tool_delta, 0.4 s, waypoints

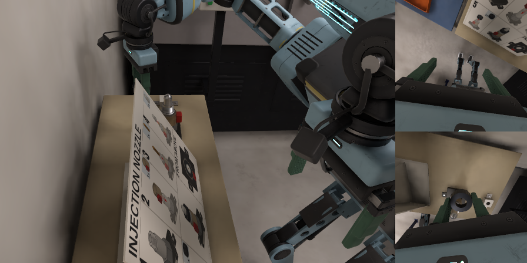R -118 479 746, 1 100 -1, -49 1 87, 46. L 187 325 264, 0 100 0, -34 0 94, 110. Base. Camera 636, 5 64 76, 100 -7 0

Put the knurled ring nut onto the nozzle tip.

R445464492500500491490 L500500500 B500500500
